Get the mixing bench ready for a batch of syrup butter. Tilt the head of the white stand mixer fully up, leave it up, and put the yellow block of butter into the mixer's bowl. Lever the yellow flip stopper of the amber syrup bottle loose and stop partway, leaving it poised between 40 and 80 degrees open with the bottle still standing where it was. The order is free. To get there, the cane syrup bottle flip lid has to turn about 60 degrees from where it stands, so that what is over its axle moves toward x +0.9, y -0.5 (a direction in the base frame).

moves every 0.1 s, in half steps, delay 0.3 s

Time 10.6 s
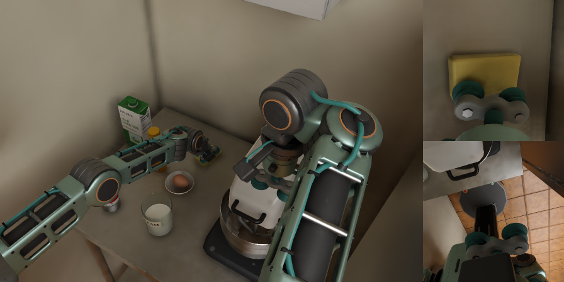C547 R527625336500600500586500449040e514596266 L503737452534585540574450545000e434670373

L497510466485498511500
L497510466485498511500
L497510464483498512500
L497510464485498509500
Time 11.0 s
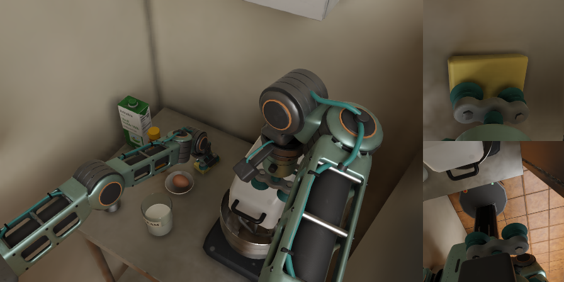C547 R527625336500600500586500449040e514596266 L502739445526592530577461550000e436671372

L497510466487498509500
L497508472489498507500
L498506484
hold
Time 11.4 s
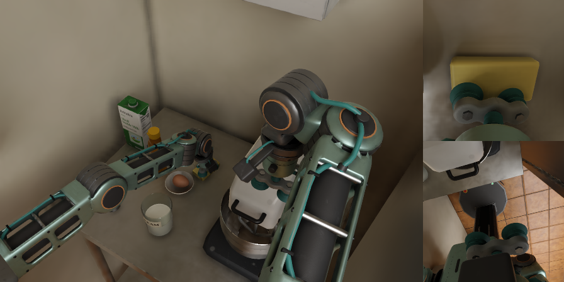C547 R527625336500600500586500449040e514596266 L501741438518596520579474555000e438671370

hold
hold
R500498502 L502502502
R500490500e502492500 L502494502e500496500
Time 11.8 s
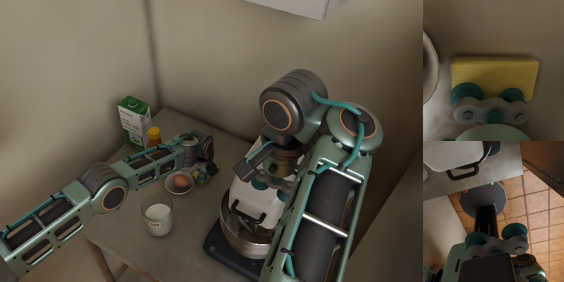C547 R527625336500600500586500449040e514596266 L501742434515598516579479557000e439670369

R500480500e500478500 L500482502e500482500
R500466500e500464500 L500464504e498464502
R498454500e500458500 L500452502e498450502
R498444498e504458498 L500442500e498442500
R500448498e504458498 L500446500e498446500
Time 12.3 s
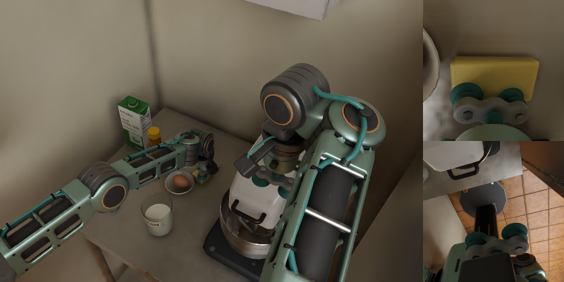C547 R527622336500600500586500449040e514594266 L501739435515598515579479557000e439669369

R500454500e502458500 L500454502e498452502
R500460502e500458500 L502460502e498454502
R500458502e500458500 L502458502e498452502
R498460500e498456500 L500458502e498454502
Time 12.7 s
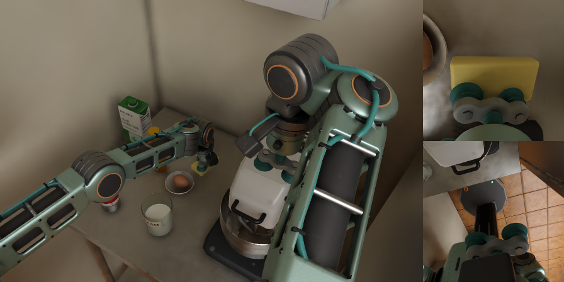C547 R527611336500600500586500449040e515586265 L501728435515598516579479557000e439659369

R498458498e500456500 L500456500e498454502
R500456498e500456500 L500456502e498454502
R500456500e500456500 L502456502e498452502
R500458500e498456500 L502460500e498454502
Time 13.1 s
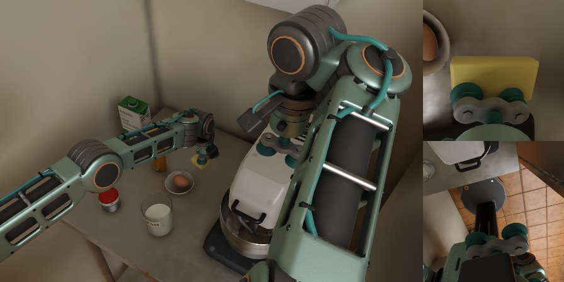C547 R527603336500600500586500448040e515577266 L501720435515598516579479557000e439650369

R500458500e500456500 L500456502e498452500
R500456500e500456500 L500456502e498454502
R498462500e498456502 L500462502e498456502
R498474500e494460503 L500474500e500466502
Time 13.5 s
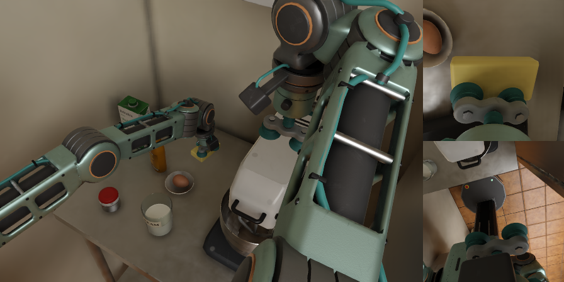C547 R527594336500600500586500449040e515568266 L501710435515598516579479557000e439641369

R500488500e496478502 L500486500e498482502
Le498492504
L502500502
hold
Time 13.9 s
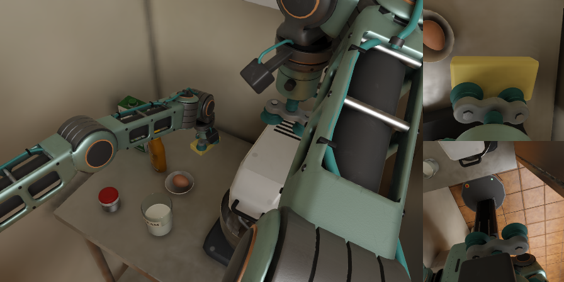C547 R527587336500600500586500449040e514559266 L501704435515598516579479557000e439633369

hold
hold
Re482490496
Re461482492
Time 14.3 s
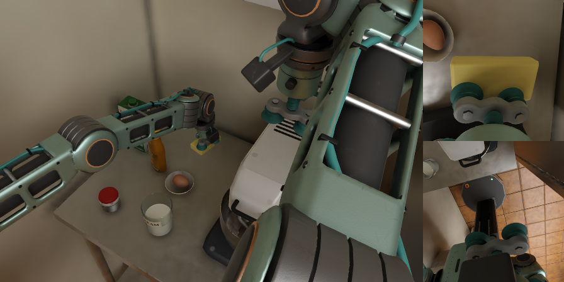C547 R527587336500600500586500449040e514558266 L501704435515598516579479557000e439633369

Re451480487
Re453482486
Re456484486
Re461486488
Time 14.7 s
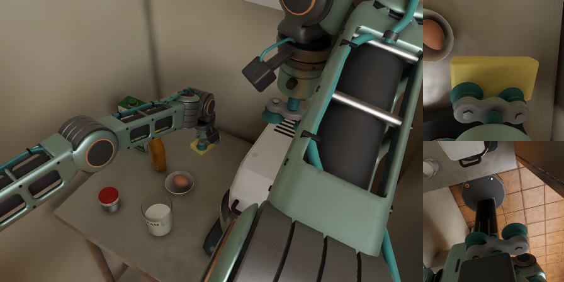C547 R527587337500600500586500449040e511556265 L501704435515598516579479557000e439633369

Re465490487
Re469492489
R498500500e471492491
R501522510506500497500e474494496
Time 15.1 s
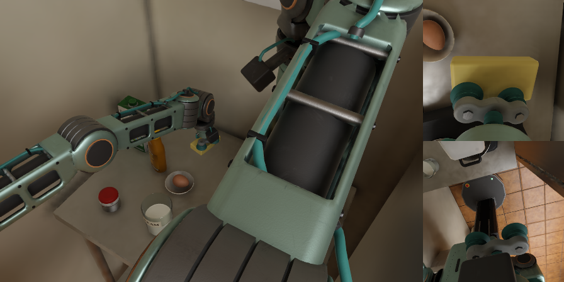C547 R527587336500600500586500449040e502553263 L501703435515598516579479557000e439633369

R506552522512502497500
R517578533518502496500
R526592544520500496500
R531598549522496496500
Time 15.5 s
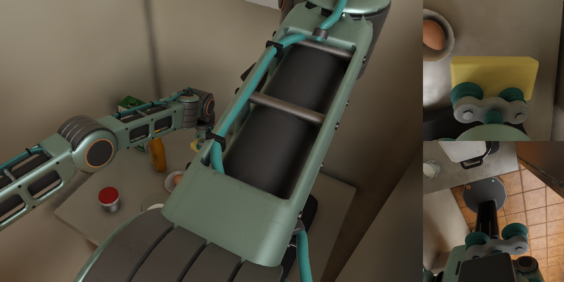C547 R528590338501600503586501448040e496552261 L501703435515598516579479557000e439633369

R535600551522496494500
R530600545525496492500
R522604542529498489500
R511606535531498487500
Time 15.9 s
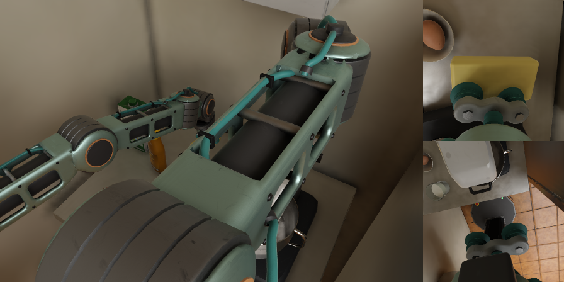C547 R533609347503599517586506450040e492553267 L501703435515598516579479557000e439633369

R503610530533500485500
R491612527535502485500e483514534
R480612522537504482500e502512526
R463604514532506477500e506510520
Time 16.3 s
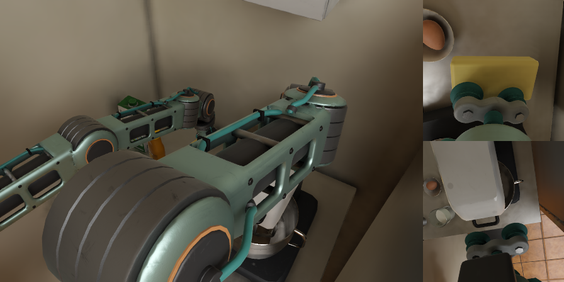C547 R538631355510593536588509453040e489556275 L501703435515598516579479557000e439633369

R446596501528506473500e498512524
R439572494520506474500e488514525
R441548492512506479500e482512524
R461524494507506487500e485508515
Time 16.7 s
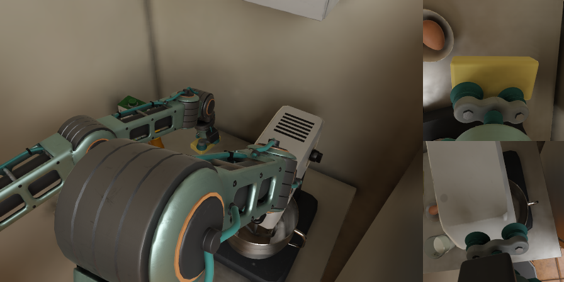C547 R533654359524579556587507452040e489558281 L501704435515598516579479557000e439633369

R484510498
hold
hold
R502500500500500500460
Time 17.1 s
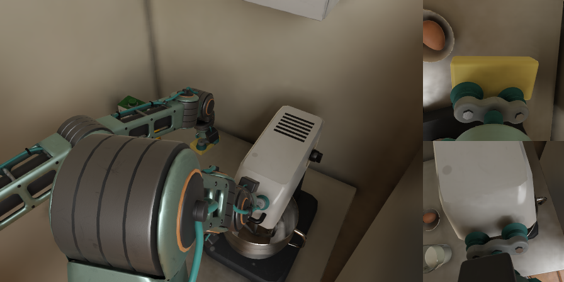C547 R523663358536571561586500449040e486561286 L501703435515598516579479557000e439633369

R500502502
R503504506e516504502
R505506508e522504504
R509506507e522504504
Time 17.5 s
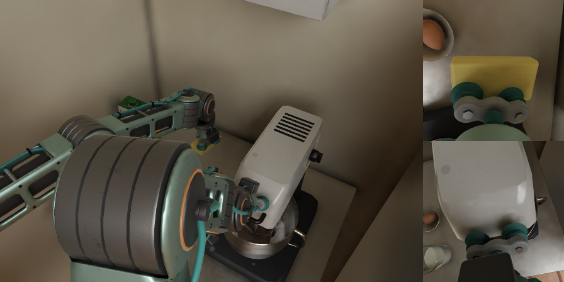C547 R524663358536571561586500448040e485561286 L501703435515598516579479557000e439633369

R509506509e518504504
R507506507e520506504
R503506508e516504504
R498498500 L498498500
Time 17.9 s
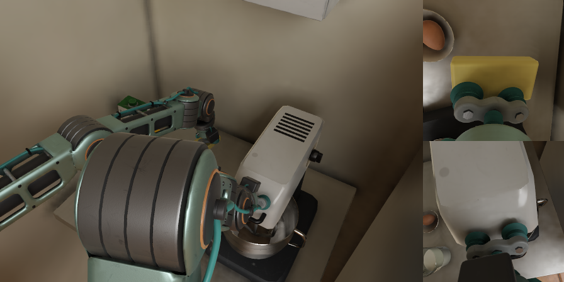C547 R525664359536571561586500448000e489562287 L501703435515598516579479557000e439633369

hold
hold
L500498500
hold
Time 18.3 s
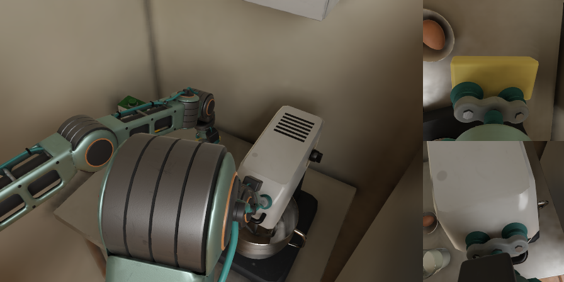C547 R526665360536571560586500449000e492563288 L501704435515598516579479557000e439633369

hold
R498492500498500500500
R498484502496500502500
R503466508490500505500
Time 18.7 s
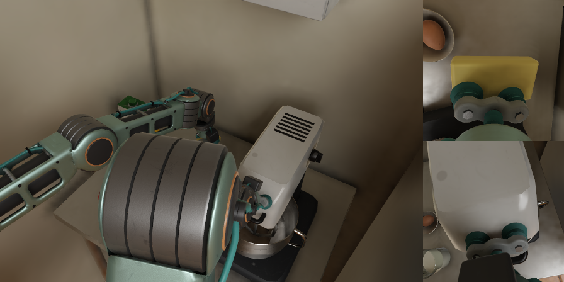C547 R526665360536571560586500449000e493563287 L501704435515598516579479557000e439633369

R507448515483500510500
R512428525477500512500
R519416534475500514500
R524410546475498516500
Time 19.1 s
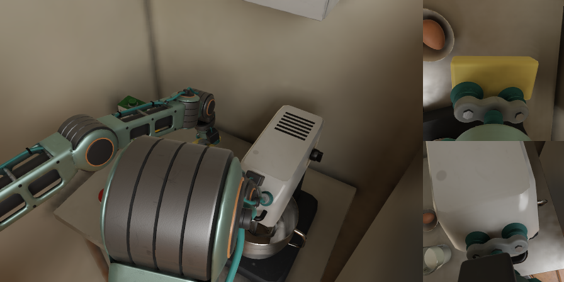C547 R526662361534576556586500448000e493562285 L501704434515598516579479557000e439633369

R529410553476498518500
R534412563477498516500
R539416569481498516500
R541426574485498513500
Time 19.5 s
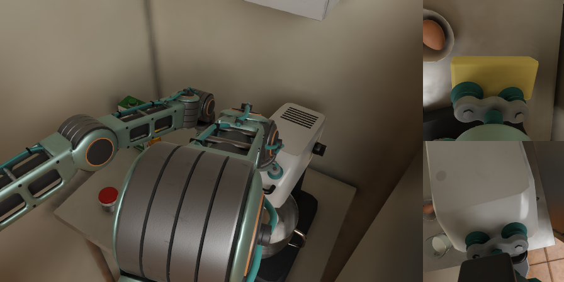C547 R531646369524589538585499448000e496560282 L501704435515598516579479557000e439633369

R546432580487500511500
R543444576491500509500
R539456569495500507500
R529470553498500504500
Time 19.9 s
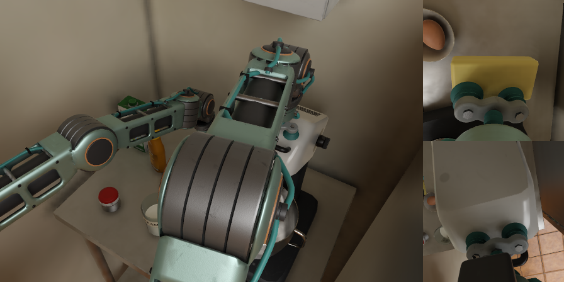C547 R539631382514597521586499448000e502568293 L501703434515598516579479557000e439633369

R520480538500500502500
R510490521
hold
R503496508
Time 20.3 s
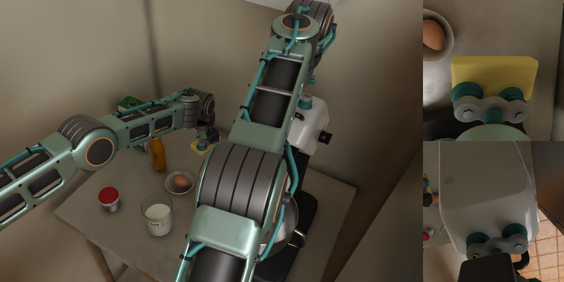C547 R546623393508599511586499449000e510589310 L501704435515598516579479557000e439633369

hold
hold
R503496510
R505496512
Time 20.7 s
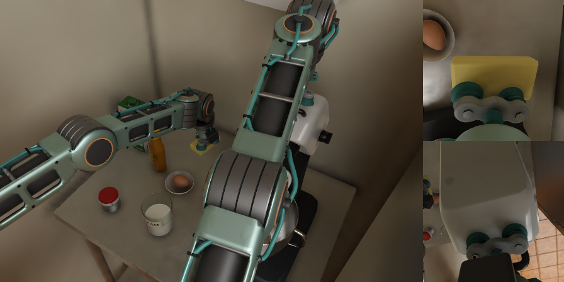C547 R546622394508599511586499449000e512598315 L501703434515598516579479557000e439633369

R505494514
R505494514508500499530 L502500500
L510490477499506490500
R503496510e492500503 L521478450496512480500
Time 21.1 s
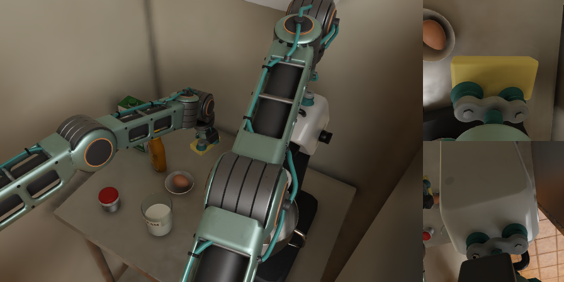C547 R546622395508599511586499449000e512599315 L501703434515598516579479557000e439633369

R500496504e482496506 L531466423493518473500
R493492495e476482498 L533460406491520469500
R486472481506500495500e470442479 L535454398491520465500
R479452468509500493500e464412459 L536450396492520463500
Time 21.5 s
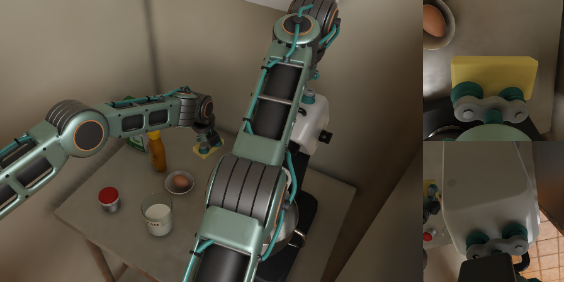C547 R547622396507599513586500449040e512601316 L504701427523596513580473553000e437623370

R465434453512502497500 L538448396492520463500
R457432446510504503500 L537448398494520462500
R446452441515508509500 L537456400494520462500
R438476440519510512500 L537464404492520463500
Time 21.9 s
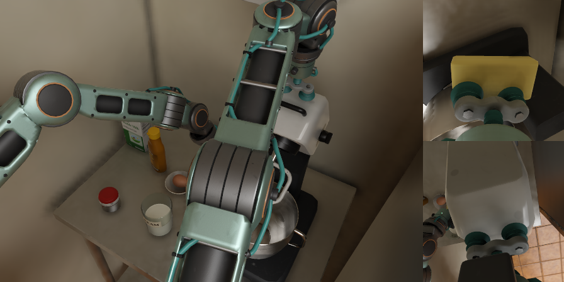C547 R544615391510598518586501449040e507591312 L511692407546589503579457544000e427606372

R438488444517510512500 L534482414493518467500
R449492455513506511500 L529502427493518473500e492524519
R472498477507504507500 L525528441494518478500e502544522
R489502495 L520550458494516482500e512556519
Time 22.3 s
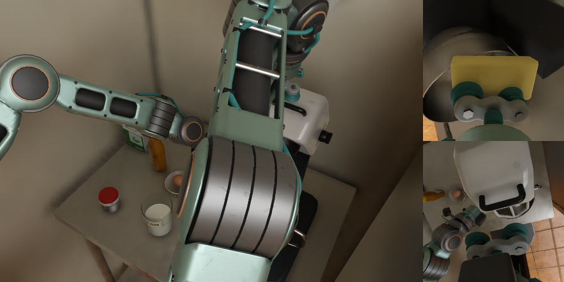C547 R532607379506595530582512445040e507570293 L519683386566574491572440535000e420600373

L524564474495514492500e527562509
L529568487496512504500e540562498
R502500500 L533566493497512512500
L536566495498510516500
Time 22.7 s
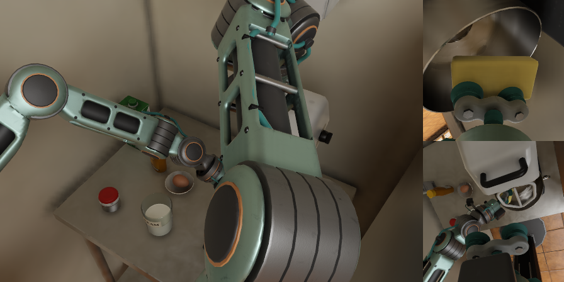C547 R526606374503594534580518443040e513565282 L523690374573565480568432529000e421607376

L538564500498508520500
L537562505498508520500
L531552507498506518500
L525540506499504514500
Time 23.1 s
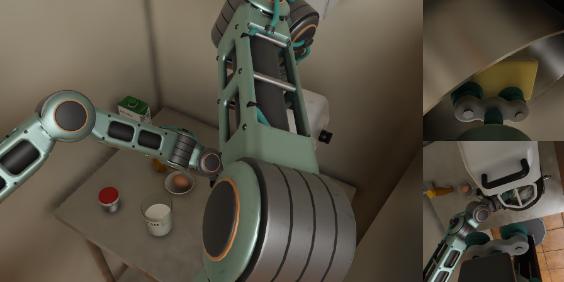C547 R527606374503594534580518443040e513565282 L531704373564571472577441525000e431619374

L512522503
L504506500500500500500
hold
hold
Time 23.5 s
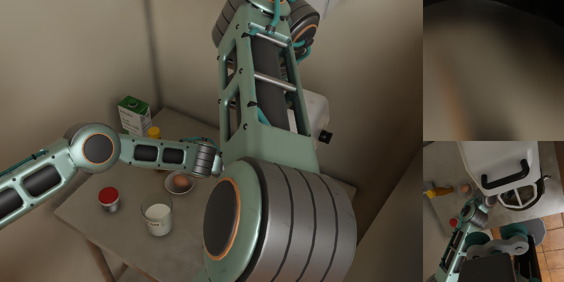C547 R527606375503594533580518443040e513565282 L537714374553579469585452521000e442633366

L500500500498500500530
hold
L502500500
hold
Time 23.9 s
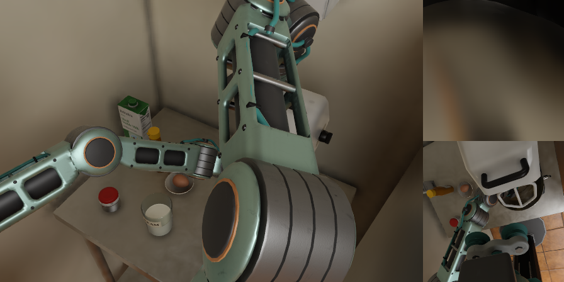C547 R526606375503594534580518443040e513565282 L537714374552579469585452521000e443634366

L498496500
L493480511494498503500
L488464523486498505500
L483448532481498508500
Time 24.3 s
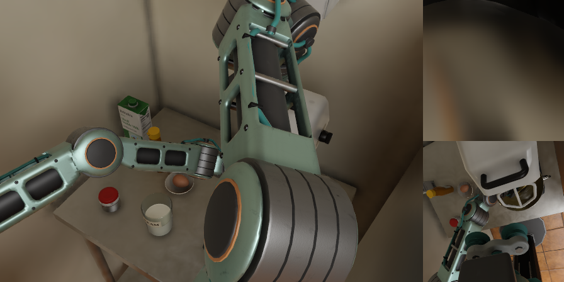C547 R527606374502594534580518443040e513565282 L537714374552579468585453522040e443635366

L479442536479498510500
L478436538479496512500
L476436538479496514500
L473440537483496516500
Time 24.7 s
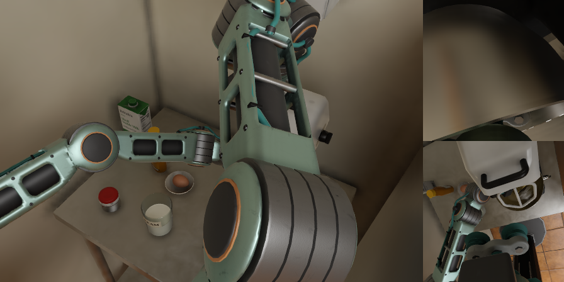C547 R527606375502594534580518443040e513565282 L534706379549578461587459527040e441634368

L467446537488496519500
L454460547492498521500
L441476556494500521500
L428490565496500518500
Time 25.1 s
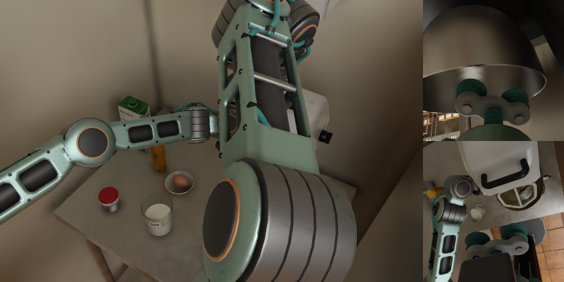C547 R527606375502594534580518443040e513565282 L529693387542577452590472535040e439633369

L420498572500500518500
L416504572502502518500
L416506570506502518500
L416508570510502519500
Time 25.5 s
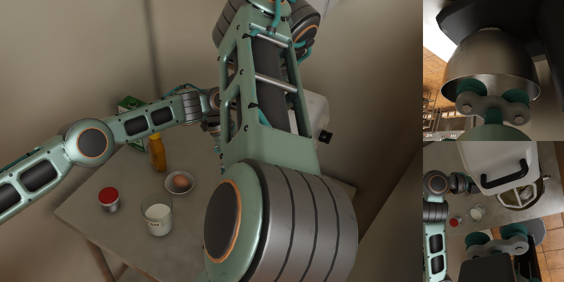C547 R527606374502594534580518443040e513565282 L516689399532580450592486536040e437634371

R498500502502500500500 L414506570512500519500
R480510520509504505500 L414508566516500521500
R462524540515510511500 L414508566520500520500e460444526
R445536555521514514500 L412508565524498520500
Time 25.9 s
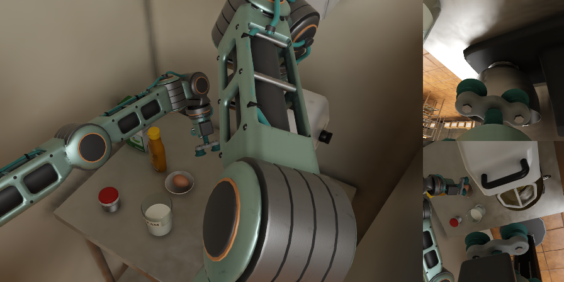C547 R526606375503594534580518443040e513565282 L499690415521586454593497535040e434640374

R438542564526516516500 L412510563528496517500
R436548564530516517500 L409512559530494515500
R434554563530516519500 L405512557529490513500
R435556558530514519500 L406514551529488511500
